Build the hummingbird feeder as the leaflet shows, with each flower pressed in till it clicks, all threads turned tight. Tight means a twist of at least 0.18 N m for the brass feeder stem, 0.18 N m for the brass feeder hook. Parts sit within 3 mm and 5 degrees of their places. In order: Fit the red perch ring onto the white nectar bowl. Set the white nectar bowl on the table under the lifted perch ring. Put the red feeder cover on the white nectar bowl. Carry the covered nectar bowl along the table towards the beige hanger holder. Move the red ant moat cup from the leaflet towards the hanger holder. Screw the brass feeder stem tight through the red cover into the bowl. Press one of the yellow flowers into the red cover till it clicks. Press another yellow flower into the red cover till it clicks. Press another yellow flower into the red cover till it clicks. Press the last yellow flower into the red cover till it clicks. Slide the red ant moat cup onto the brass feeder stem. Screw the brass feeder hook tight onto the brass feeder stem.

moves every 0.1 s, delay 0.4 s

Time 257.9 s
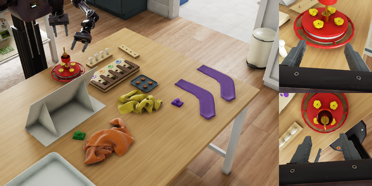C540 R384755690500600500402500481052e313668671 L396803726472541413405500531072e382774853

done
